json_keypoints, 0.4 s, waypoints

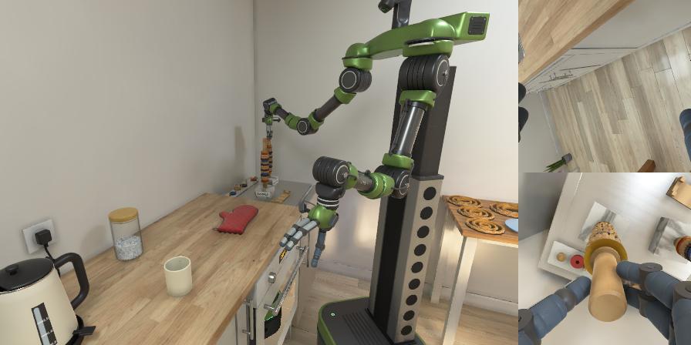R 380 -818 1213, 0 1 -100, 8 100 1, 20, tips 0 -19 145, 12 18 147, -12 18 147. L 583 463 1096, 61 29 -74, -66 -32 -68, 126, tips 0 75 145, 12 -74 147, -12 -74 147. Base. Camera 816 1083 1513, -18 -94 -28, -98 19 -1
{"right": {"points": [380.4, -819.5, 1332.8, 378.9, -838.2, 1212.6, 382.0, -798.1, 1213.0], "thumb": [0.0, -19.2, 145.2], "index": [11.5, 18.3, 146.7], "middle": [-11.5, 17.9, 146.8]}, "left": {"points": [509.7, 427.8, 1184.1, 534.5, 439.6, 1046.3, 631.2, 486.6, 1145.2], "thumb": [0.0, 75.2, 145.4], "index": [11.5, -74.1, 146.5], "middle": [-11.5, -74.1, 146.5]}, "base": [0.0, 0.0, 0.000]}

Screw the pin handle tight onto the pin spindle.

{"right": {"points": [379.2, -819.1, 1325.2, 377.4, -829.4, 1205.2, 381.8, -808.8, 1205.2], "thumb": [0.0, -0.6, 136.9], "index": [11.5, 4.3, 140.9], "middle": [-11.5, 4.0, 140.9]}, "left": {"points": [509.9, 427.6, 1184.1, 534.6, 439.2, 1046.3, 631.4, 486.2, 1145.1]}}
